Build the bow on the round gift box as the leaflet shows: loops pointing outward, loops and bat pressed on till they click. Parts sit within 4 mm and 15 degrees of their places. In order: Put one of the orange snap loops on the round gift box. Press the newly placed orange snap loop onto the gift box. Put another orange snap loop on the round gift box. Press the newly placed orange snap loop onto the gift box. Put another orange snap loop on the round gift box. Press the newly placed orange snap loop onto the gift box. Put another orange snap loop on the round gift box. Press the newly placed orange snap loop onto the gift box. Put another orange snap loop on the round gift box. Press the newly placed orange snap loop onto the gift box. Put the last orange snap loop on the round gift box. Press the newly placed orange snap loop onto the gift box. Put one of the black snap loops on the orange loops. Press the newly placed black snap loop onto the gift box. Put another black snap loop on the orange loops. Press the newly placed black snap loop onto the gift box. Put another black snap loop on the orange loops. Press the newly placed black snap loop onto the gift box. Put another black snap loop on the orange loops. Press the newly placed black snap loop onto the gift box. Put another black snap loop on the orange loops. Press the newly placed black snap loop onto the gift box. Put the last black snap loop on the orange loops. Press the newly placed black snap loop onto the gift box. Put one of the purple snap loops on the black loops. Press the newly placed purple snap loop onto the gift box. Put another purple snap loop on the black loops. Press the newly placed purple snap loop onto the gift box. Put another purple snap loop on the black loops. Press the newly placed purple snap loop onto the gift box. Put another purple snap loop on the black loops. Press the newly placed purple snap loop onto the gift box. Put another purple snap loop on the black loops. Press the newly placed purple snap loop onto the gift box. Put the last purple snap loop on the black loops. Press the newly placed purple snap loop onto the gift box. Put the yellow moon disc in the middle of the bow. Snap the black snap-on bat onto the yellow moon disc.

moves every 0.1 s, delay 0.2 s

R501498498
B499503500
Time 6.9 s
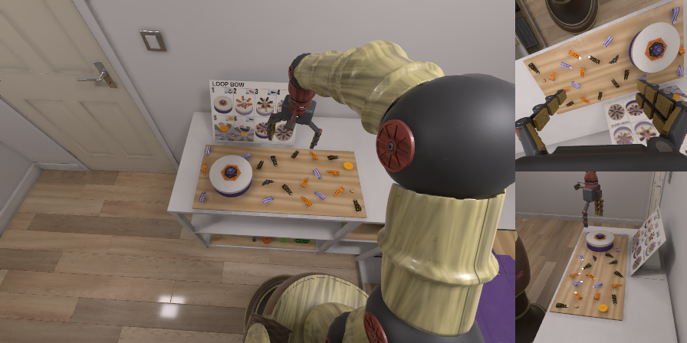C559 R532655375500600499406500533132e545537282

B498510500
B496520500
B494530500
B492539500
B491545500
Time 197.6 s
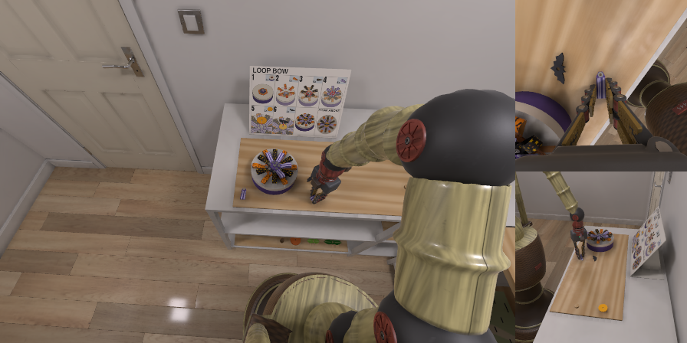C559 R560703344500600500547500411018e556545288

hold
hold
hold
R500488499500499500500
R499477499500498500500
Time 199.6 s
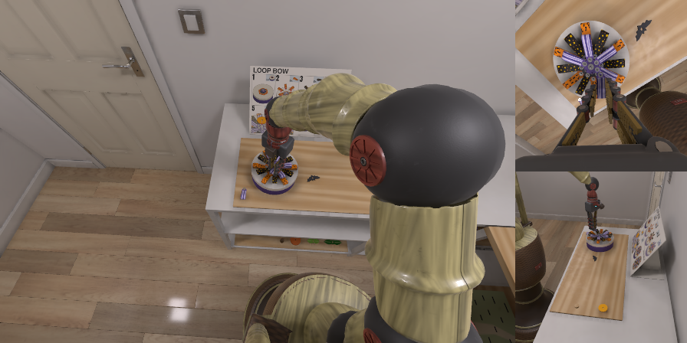C559 R515676361501600500582499443017e537540284

R501505499
R501501498
hold
hold
hold
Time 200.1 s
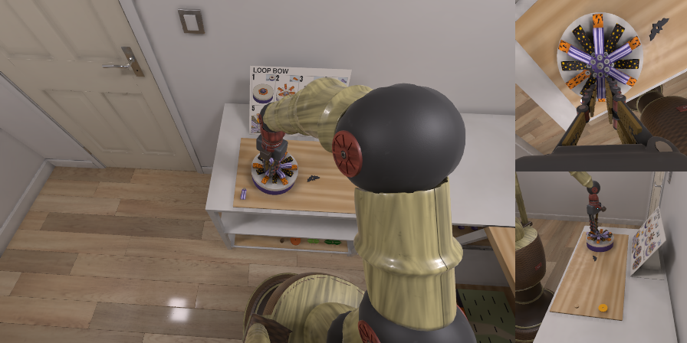C559 R514681361500600500584500446017e536542286

R501501499
R501505499
R500507499
R500507499501500500510
R500504499501500500508
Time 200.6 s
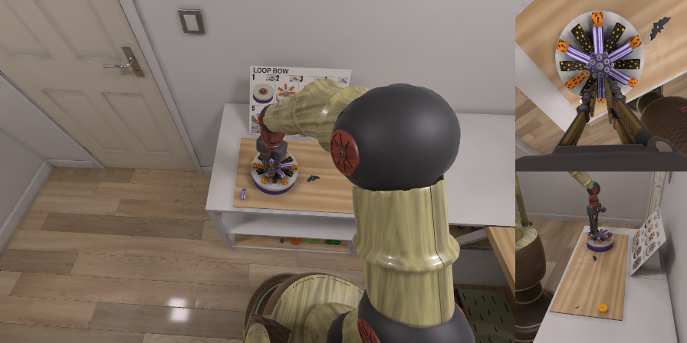C559 R514683361500600500584499446017e536542287

hold
hold
hold
hold
R502499499499500501500
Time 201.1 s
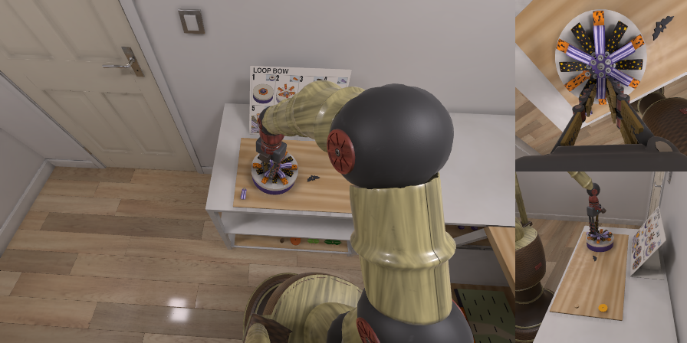C559 R513684362500600500584500445024e536543288

R503491500494500504500
R503482503489500507475
R503480504486500509500
R503486503484500511500
R503495501483500511500
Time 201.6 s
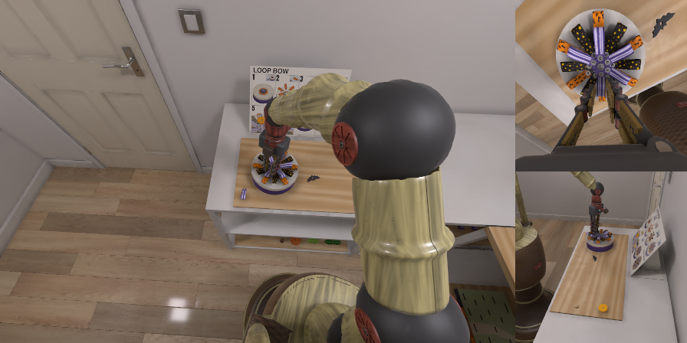C559 R514680363494599490584500445018e538544290

R503500502484500511500
R502505501487499509500
R502506500490500507500
R501503499494500504500
hold
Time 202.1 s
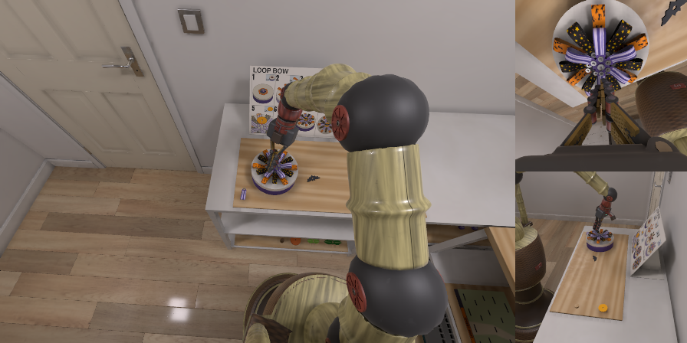C559 R515680364477591465584500446000e542552303

hold
hold
R501503498
R501506499
R501506499
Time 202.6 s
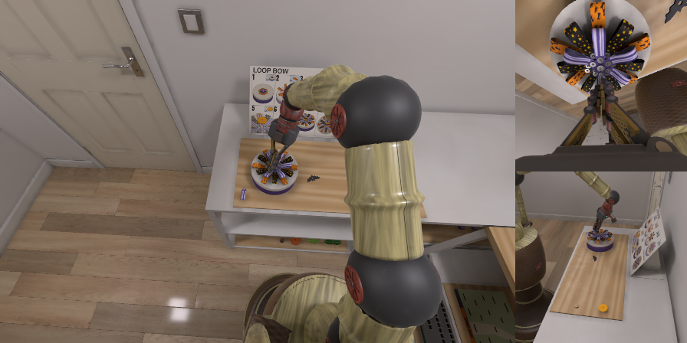C559 R515681364475589462584500446000e543555307

R500504498
R500507497
R501511496
R501511496
hold
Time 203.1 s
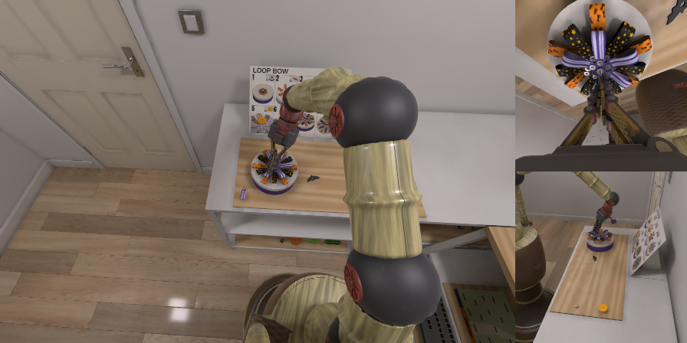C559 R515683365475589462584500446000e543556308

hold
R500503498499500500532
R499495499
R497481497501499500500
R494467494505497500500
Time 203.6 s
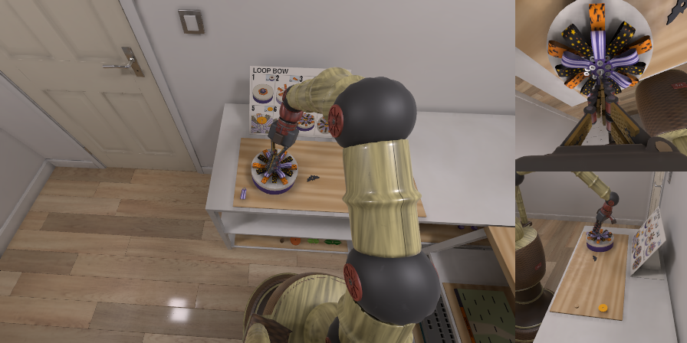C559 R515683365475589462584500446000e543557309

R485463486508493499500
R474471479511491498500
R464487474512489497500
R460500473512488496500
R462514474512488496500
